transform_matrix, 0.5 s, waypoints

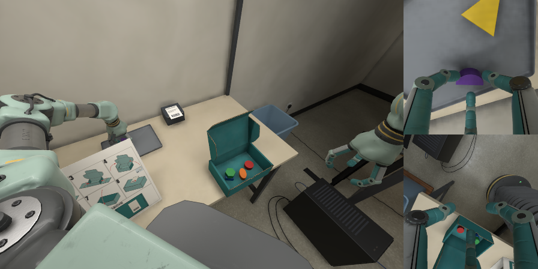R 508 -262 262, 0 0 -100, -86 51 0, 60, tips 0 -38 147, 33 19 147, -33 19 147. L 430 665 41, 13 16 -98, -86 50 -3, 43, tips 0 31 146, 25 -15 146, -25 -14 146. Base. Camera 99 36 679, 62 29 -73, 42 -91 0
right matrix: -0.508 -0.861 -0.003 0.508 -0.861 0.508 -0.001 -0.262 0.002 0.002 -1.000 0.262; gripper: 0.060; thumb: 0.000 -0.038 0.147; index: 0.033 0.019 0.147; middle: -0.033 0.019 0.147
left matrix: -0.487 -0.864 0.129 0.430 -0.849 0.503 0.162 0.665 -0.205 -0.031 -0.978 0.041; gripper: 0.043; thumb: 0.000 0.031 0.146; index: 0.025 -0.015 0.146; middle: -0.025 -0.014 0.146
base: 0.000 0.000 0.000

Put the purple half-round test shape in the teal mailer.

right matrix: -0.508 -0.861 -0.002 0.507 -0.861 0.508 0.001 -0.263 0.000 0.003 -1.000 0.262; index: 0.033 0.019 0.146
left matrix: -0.491 -0.862 0.129 0.430 -0.847 0.507 0.162 0.665 -0.205 -0.030 -0.978 0.021; gripper: 0.040; thumb: 0.000 0.027 0.147; index: 0.023 -0.013 0.146; middle: -0.022 -0.013 0.147
base: 0.000 0.001 0.000
